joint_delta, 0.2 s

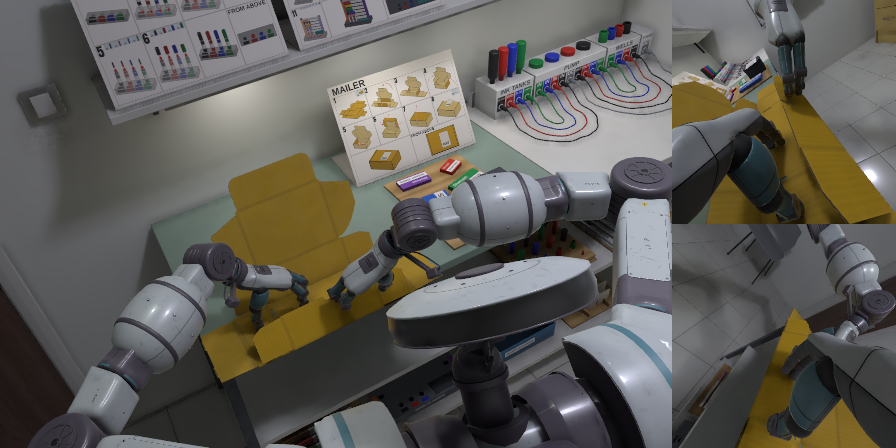R joints 128 42 -93 122 78 -51 -18, 650 29 866, 40 -4 -92, -7 99 -7, 72, tips 21 11 153, 30 104 154, 5 104 155. L joints 108 61 -72 105 103 -63 -37, 711 222 822, 2 0 -100, -25 97 0, 96, tips 21 -2 154, 29 -116 155, 5 -121 154. Torso joints 281. Base. Camera -270 260 1879, 75 -15 -64, -29 -95 -11

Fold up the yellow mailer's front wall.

R506510504556443482577499t500499500i500500500m499500500 L498496494496495494497503t500503500i500499500m501502500 B500500500
